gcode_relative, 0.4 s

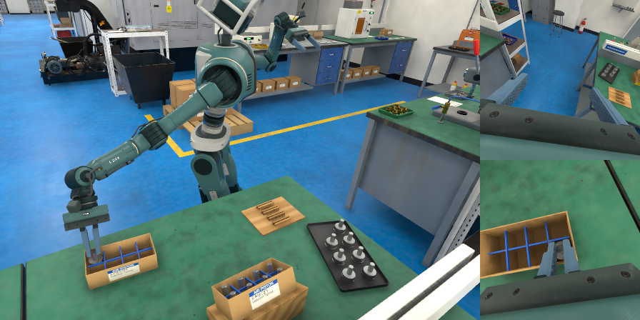R -228 -745 68, 29 -51 -81, -85 -53 2, 13. L 398 200 487, 68 -55 -48, -64 -76 -4, 110. Base. Camera 212 -1292 726, -7 86 -51, 99 10 4

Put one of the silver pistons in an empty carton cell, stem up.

T1 G91 G1 X0.4 Y0.6 Z-8.8 A0.0 B0.0 C0.0 S0.0
